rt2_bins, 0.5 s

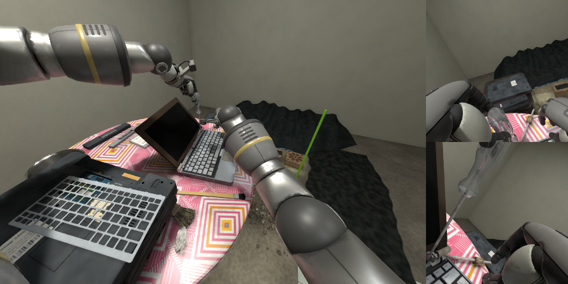R 916 237 65, 33 28 -90, 85 34 41, 7, tips 13 25 105, 13 53 106, 6 37 62, -8 34 55, -18 33 50. L 866 303 179, 20 -30 -93, -94 -34 -10, 7, tips 12 -25 104, 13 -51 105, 5 -38 52, -9 -36 47, -18 -35 43. Camera 412 35 386, 72 32 -61, 40 -91 0

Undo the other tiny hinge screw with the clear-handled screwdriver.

0 128 128 128 128 128 128 233 128 128 128 128 128 128 128 128 128 128 128 128 128 128 128 129 128 128 132 128 55 255 129 128 128 128 128 128 128 128 128 128 128 128 128 128 128
